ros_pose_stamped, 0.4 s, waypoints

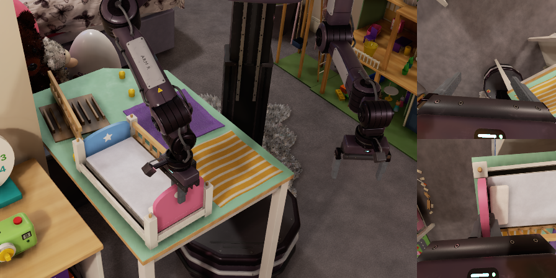R 512 -211 869, -1 0 -100, -77 -64 0, 12. L 450 264 909, 0 -1 -100, 0 -100 1, 110. Base. Camera 1531 -169 1964, -75 2 -66, 0 100 4
right_pose: {position: {x: 0.5121, y: -0.2107, z: 0.8691}, orientation: {x: 0.905, y: -0.425, z: -0.003, w: 0.001}}
right_gripper: {position: 0.0118}
left_pose: {position: {x: 0.4501, y: 0.2645, z: 0.9086}, orientation: {x: 1.000, y: -0.001, z: -0.001, w: 0.005}}
left_gripper: {position: 0.1100}
base: {forward: 0.0000, left: 0.0000, turn_left: 0.000}

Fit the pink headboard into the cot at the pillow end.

right_pose: {position: {x: 0.5116, y: -0.2104, z: 0.8467}, orientation: {x: 0.905, y: -0.426, z: -0.002, w: 0.000}}
right_gripper: {position: 0.0000}
left_pose: {position: {x: 0.4493, y: 0.2648, z: 0.9088}, orientation: {x: 1.000, y: -0.001, z: -0.001, w: 0.004}}
base: {forward: -0.0001, left: 0.0000, turn_left: 0.000}
